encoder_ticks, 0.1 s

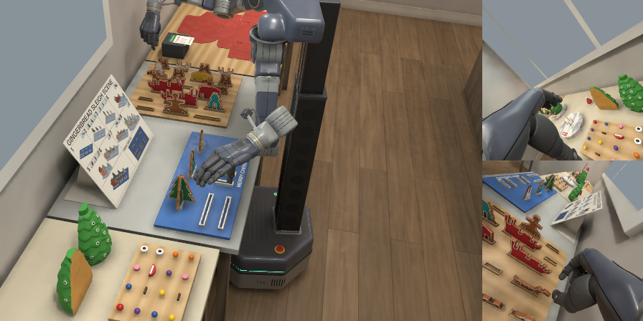R joints 51 62 -58 59 86 -94 -78, 526 -311 998, -2 0 -100, 18 98 0, 10, tips 16 29 125, 16 65 126, 6 44 74, -10 41 66, -21 39 60. L joints 91 44 3 92 50 -89 -37, 233 697 1169, 39 27 -88, -73 -49 -48, 96, tips 15 12 123, 21 -106 124, 4 -106 125, -13 -107 122, -28 -104 102. Torso joints 675. Base. Camera 221 1713 2128, -4 -75 -66, -100 0 6
2630,2752,1389,2722,3028,973,1157,10,16,29,125,16,65,126,6,44,74,-10,41,66,-21,39,60,3088,2550,2077,3098,2618,1032,1623,96,15,12,123,21,-106,124,4,-106,125,-13,-107,122,-28,-104,102,675,0,0,2048

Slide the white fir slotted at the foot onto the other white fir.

2618,2758,1390,2596,3020,988,1035,10,15,30,125,15,65,126,6,43,73,-10,41,66,-21,39,59,3087,2550,2076,3098,2617,1032,1623,96,15,12,123,21,-106,124,4,-106,125,-13,-107,122,-28,-104,102,675,0,0,2048
